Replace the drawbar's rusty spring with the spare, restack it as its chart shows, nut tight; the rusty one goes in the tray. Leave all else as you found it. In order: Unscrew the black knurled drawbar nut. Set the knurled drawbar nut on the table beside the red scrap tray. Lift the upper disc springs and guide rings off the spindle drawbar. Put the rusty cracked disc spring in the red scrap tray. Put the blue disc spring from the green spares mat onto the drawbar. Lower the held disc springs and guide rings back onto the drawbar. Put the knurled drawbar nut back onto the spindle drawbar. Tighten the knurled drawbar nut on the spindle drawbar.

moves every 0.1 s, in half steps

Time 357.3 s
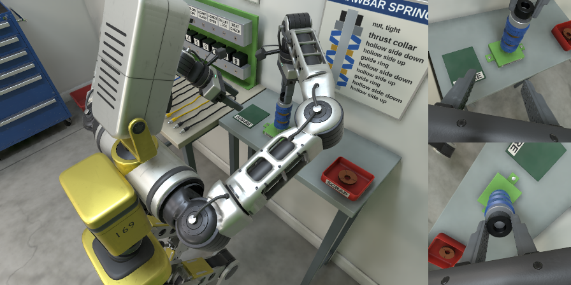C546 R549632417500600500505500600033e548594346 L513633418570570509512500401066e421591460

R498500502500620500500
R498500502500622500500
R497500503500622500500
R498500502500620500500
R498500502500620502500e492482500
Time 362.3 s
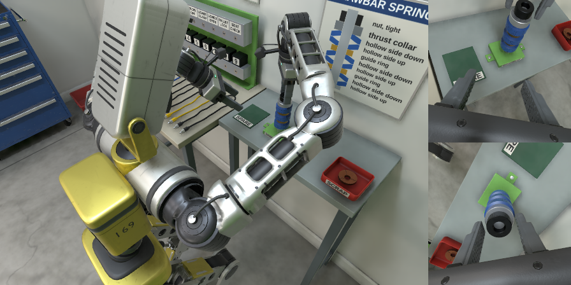C546 R549632417500600500491500600046e548594347 L513633418570570509512500401066e421591460

R500500500500380500500e502506502
R500500500500380500500
R500500500500378500500
R500500500500386500500
R500500500500428500500
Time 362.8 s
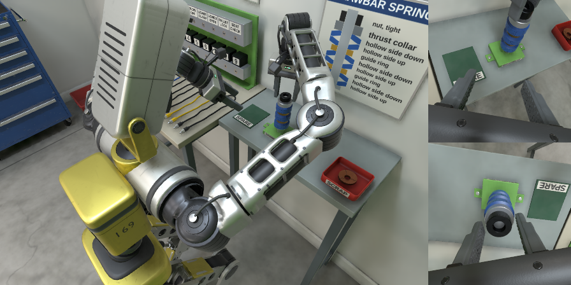C546 R549632417500600500408500538046e549597347 L513633418570570509512500401066e421591460

hold
hold
hold
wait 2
R500502500
hold
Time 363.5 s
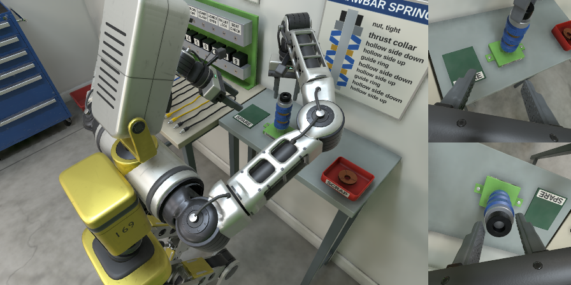C546 R549632417500600500404500527046e549597347 L513633418570570509512500401066e421591460

hold
hold
R500500500500548500460
R500500500500598500460
R500500500500618500463e495486497
R498500502500620500500
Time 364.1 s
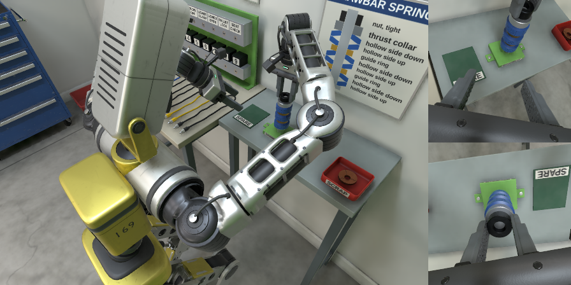C546 R549632417500600500433500575033e549596347 L513633418570570509512500401066e421591460

R498500502500622500500
R498500502500620502500
R498500502500620500500
R498500502500620500500
R498500502500620500500e495486495
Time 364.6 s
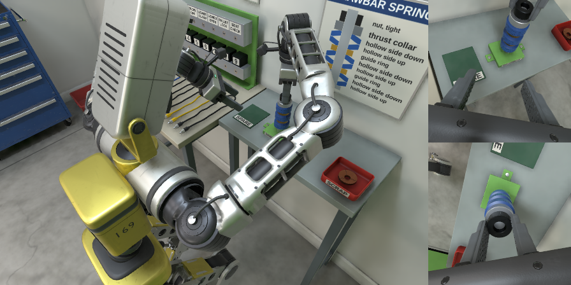C546 R549632416500600500537500593033e548593346 L513633417571570509512500401066e421591460

R498500502500620500500
R498500502500622500500
R498500502502622500500
R498500502502620500500e493482495
R498500502502620500500
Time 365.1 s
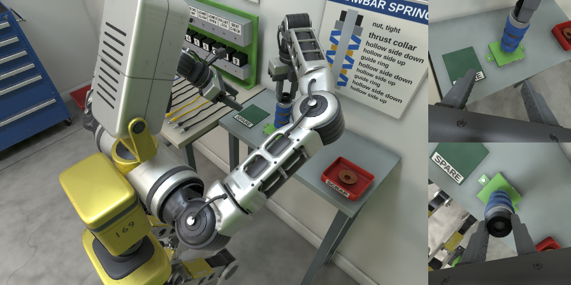C546 R549632416500600500600500508033e547589346 L513633418570570509512500401066e421591460

R498500502500620500500
R499500504500620500500
R498500502500620500500
R498500502500620500500
R500500502500620500500e485480499
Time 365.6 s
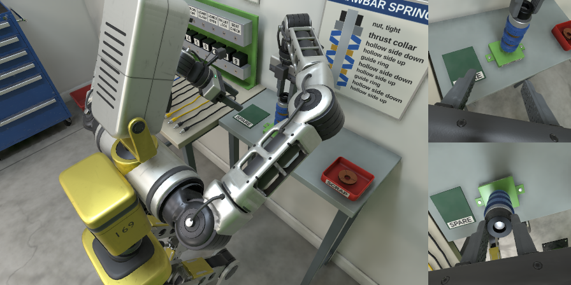C546 R549632416500600500551500414032e545586345 L513633418570570509512500401066e421591460

R500500502500622500500
R500500502500622500500
R500500502500620500500
R500500502500620500500
R500500502500620500500
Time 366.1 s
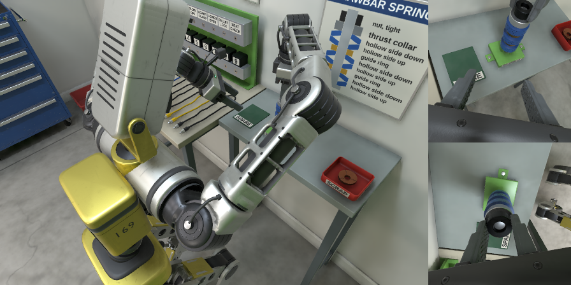C546 R549632417500600500446500416032e541581345 L513633418571570509512500401066e421591460

R500500502500620500500
R500500502498612500500
R500500502498572500500e484486504
R500500502500528500500
hold
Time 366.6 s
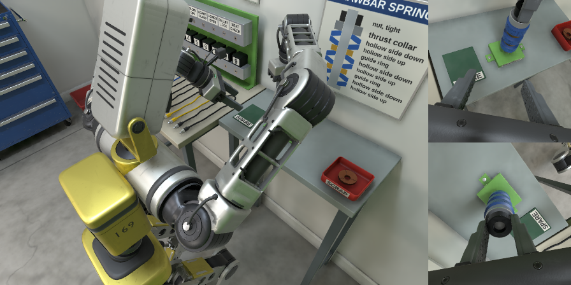C546 R549632417500600500403500477032e538578346 L513633418571570509512500401066e421591460

hold
R498500502500450500514
R498500502500400500500
R500500500500378500500
R502500500500378500500
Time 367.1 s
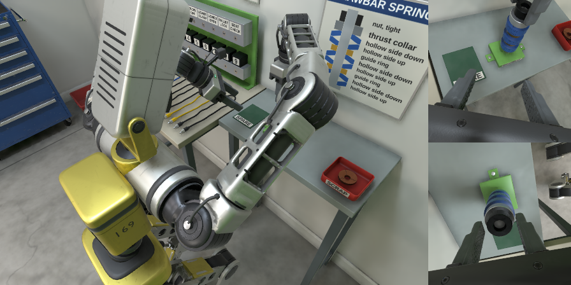C546 R549632417500600500431500428046e540580345 L513633418570570509512500401066e421591460

R500500500500378500500
R500500500500380500500
R500500498500380500500
R500500500500380500500
R500500500500380500500e508512500
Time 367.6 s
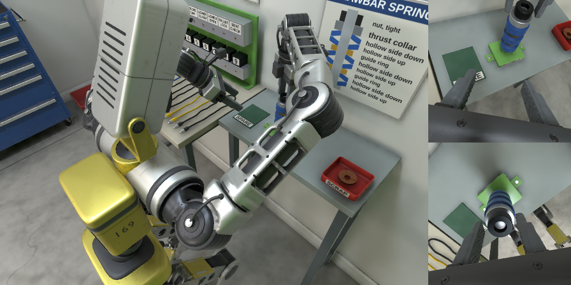C546 R549632417500600500534500406046e544585345 L513633418570570509512500401066e421591460

R500500500500380500500
R500500500500378500500
R500502500500378500500
R500500500500380500500
R500500500500380500500
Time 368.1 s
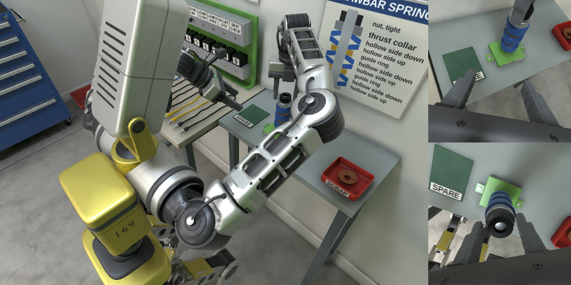C546 R549632417500600500599500489046e546589346 L513633418570570509512500401066e421591460

R500500500500380500500e504510501
R500500500500380500500
R500500500500378500500
R500500500500378502500
R500500500500380500500
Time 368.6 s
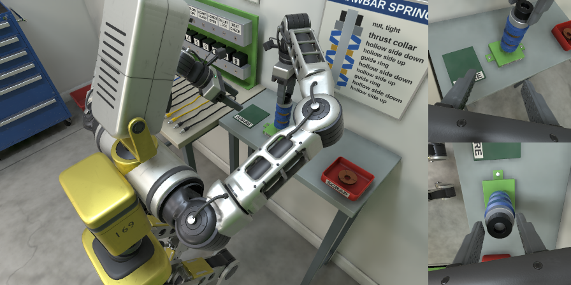C546 R549632417500600500554500584046e548593346 L513633418571570509512500401066e421591460

R500500500500380500500
R500500500500380500500e502508502
R500502500500380500500
R500500500500380500500
R500500500500378500500
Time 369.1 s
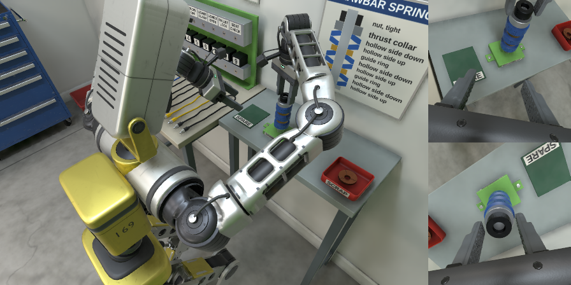C546 R549632417500600500449500586046e549596347 L513633418570570509512500401066e421591460

R500500502500378500500
R500500500500388500500
R500500500500430500500
R500500500500474500500
R500500500
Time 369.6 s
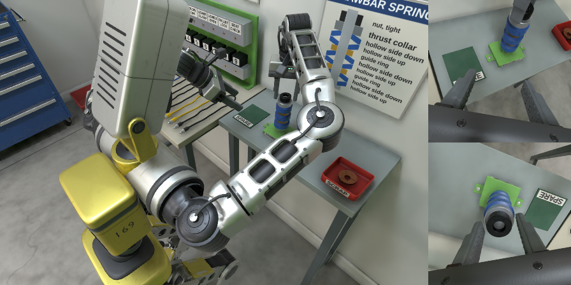C546 R549632417499600500403499526046e550598348 L513633418571570509512500401066e421591460

hold
R500500500500508500460
R500500500500550500460e497490497
R498500500500594500467
R498500500500616500500
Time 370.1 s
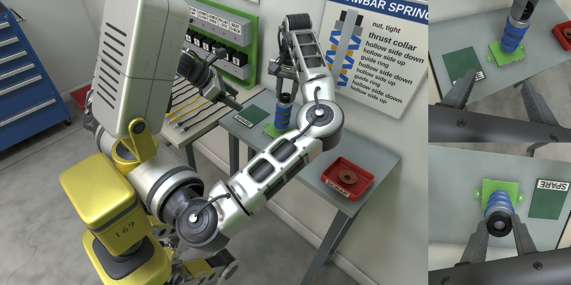C546 R549632417500600500418500558033e549596347 L513633418570570509512500401066e421591460

R498500500500620500500
R498500500500620500500
R498500500500620500500
R498500500500620500500
R497500503500622500500e494484499
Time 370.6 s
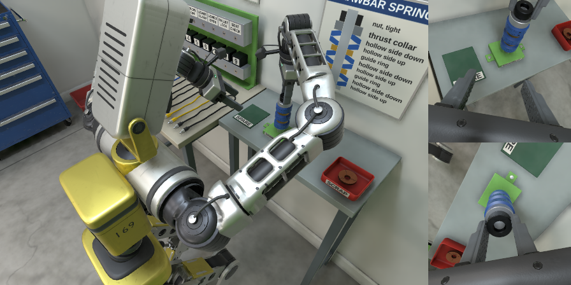C546 R549632417500600500515500599033e549594346 L513633418570570509512500401066e421591460

R497500503500622500500
R497500503500620500500
R497500503500620500500
R498500502500620500500
R499500504500620502500e490482500
